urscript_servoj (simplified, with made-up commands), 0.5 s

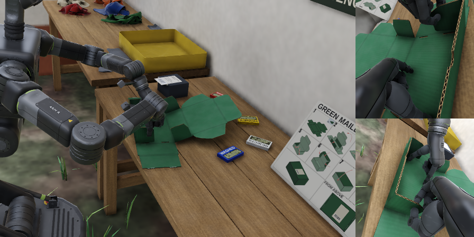R joints 77 46 -73 94 101 -59 -39, 509 -124 46, 1 7 -100, 20 98 7, 0, tips 17 35 106, 19 50 107, 6 45 63, -10 43 55, -22 42 51. L joints 70 31 -69 97 58 -61 15, 534 37 13, 1 -1 -100, -69 73 -1, 70, tips 17 13 122, 15 -102 125, 6 -43 74, -10 -40 66, -22 -39 60. Torso joints 207. Base. Camera 276 -1412 851, 22 84 -49, 97 -21 9
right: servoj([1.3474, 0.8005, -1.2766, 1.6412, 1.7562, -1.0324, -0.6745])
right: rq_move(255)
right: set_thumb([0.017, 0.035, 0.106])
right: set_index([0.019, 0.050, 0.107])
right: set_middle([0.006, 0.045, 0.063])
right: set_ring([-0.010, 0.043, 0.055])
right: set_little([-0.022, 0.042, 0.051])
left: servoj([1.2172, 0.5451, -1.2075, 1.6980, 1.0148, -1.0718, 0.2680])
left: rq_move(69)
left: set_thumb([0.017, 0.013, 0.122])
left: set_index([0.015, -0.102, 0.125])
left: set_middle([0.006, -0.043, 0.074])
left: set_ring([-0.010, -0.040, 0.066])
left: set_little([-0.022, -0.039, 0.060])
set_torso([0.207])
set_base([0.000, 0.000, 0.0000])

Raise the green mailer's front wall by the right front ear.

right: servoj([1.3622, 0.8019, -1.2674, 1.6446, 1.7571, -1.0439, -0.6563])
right: rq_move(249)
right: set_thumb([0.017, 0.032, 0.107])
right: set_index([0.019, 0.054, 0.108])
right: set_ring([-0.010, 0.044, 0.055])
left: servoj([1.1974, 0.5472, -1.2188, 1.6923, 1.0125, -1.0544, 0.2531])
left: rq_move(109)
left: set_thumb([0.015, 0.007, 0.123])
left: set_index([0.018, -0.091, 0.127])
left: set_little([-0.021, -0.039, 0.060])
set_base([0.000, 0.000, 0.0003])
